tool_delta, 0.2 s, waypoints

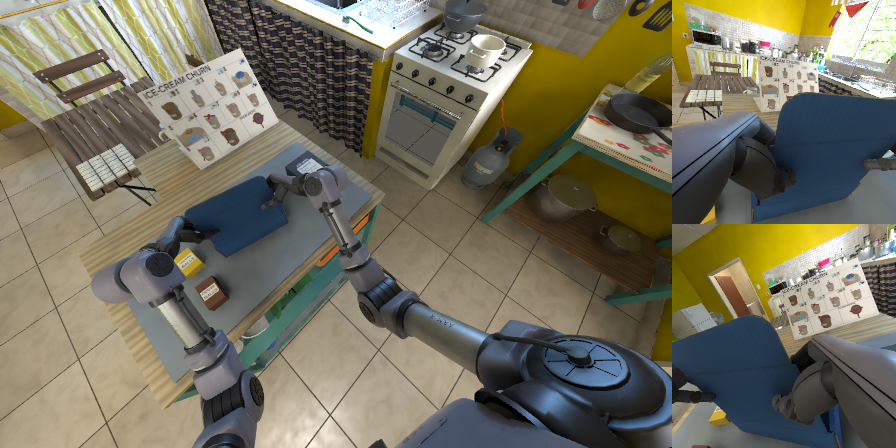R -214 547 362, -70 54 -46, -55 0 84, 6, tips 14 35 123, 21 56 125, 5 56 124, -11 55 121, -29 54 110. L -335 545 278, 57 71 42, 60 0 -80, 5, tips 16 -36 124, 21 -56 125, 5 -55 124, -12 -55 121, -29 -53 110. Base. Camera 725, 0 88 47, 100 0 0

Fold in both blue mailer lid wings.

R499502499497500502499t500502500i500500501m500501500r500501500l500501500 L499498500501499499501t500500499i500499500m500499500r500501500l500499500 B500500500
